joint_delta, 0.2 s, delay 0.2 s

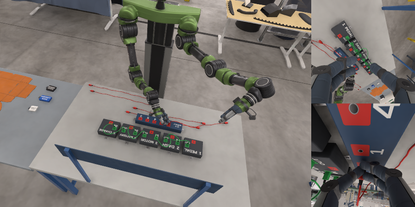R joints -37 18 94 -3 -50 -131, 564 218 66, 13 64 -75, -98 -2 -18, 0, tips 0 -7 145, 12 2 144, -12 6 142. L joints 35 90 31 61 -96 138, 735 490 470, 15 -40 -90, 80 -49 35, 26, tips 0 22 146, 12 -21 147, -12 -21 147. Torso joints 587. Base. Camera 1325 208 1203, -63 -8 -78, -22 97 8

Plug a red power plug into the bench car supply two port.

R499503501498488500500t500502499i500503501m500504504 L501505488500503494499t500500499i500500500m500500500 B500500500
